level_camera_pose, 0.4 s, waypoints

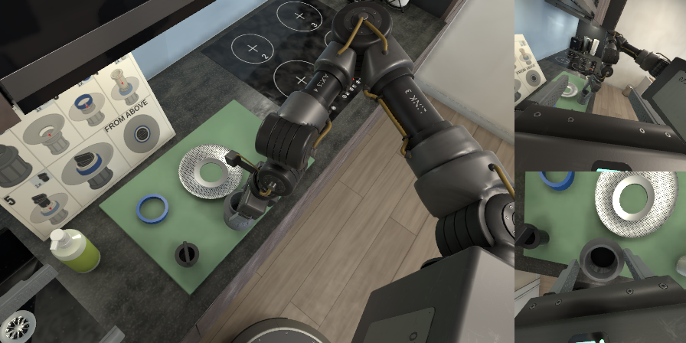R 48 721 329, -30 95 10, 29 0 96, 80. L -155 427 57, 59 10 80, 80 -17 -57, 110. Camera 1722, 10 86 50, 99 -12 0
R512680332470595510529500596080 L461607264559510580580483443110

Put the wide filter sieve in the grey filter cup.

R511673340462593496533518593038
